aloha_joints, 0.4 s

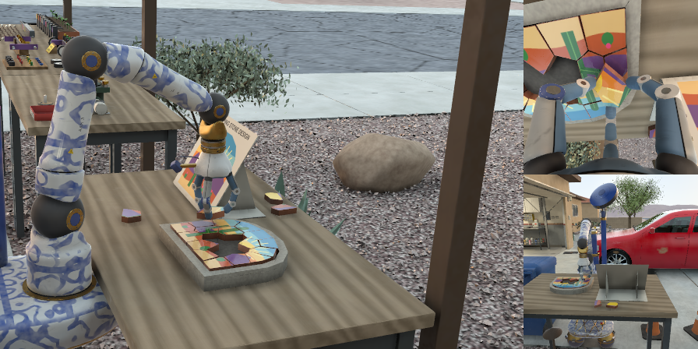R joints -33 6 -27 113 3 60 -49, 436 47 84, 3 1 -100, 60 80 2, 50, tips 0 -32 146, 29 17 146, -29 17 146. Torso joints 416. Base. Camera -183 -1535 709, 41 86 -30, 91 -41 6
[-0.572, 0.109, -0.480, 1.971, 0.061, 1.041, -0.859, 0.35, 0.000, -0.032, 0.146, 0.029, 0.017, 0.146, -0.029, 0.017, 0.146, 0.416, 0.000, 0.000, 0.000]

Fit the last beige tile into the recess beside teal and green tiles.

[-0.431, 0.121, -0.524, 1.965, 0.082, 1.032, -1.280, 0.25, 0.000, -0.016, 0.141, 0.007, 0.007, 0.138, -0.007, 0.006, 0.137, 0.416, 0.000, 0.000, 0.000]
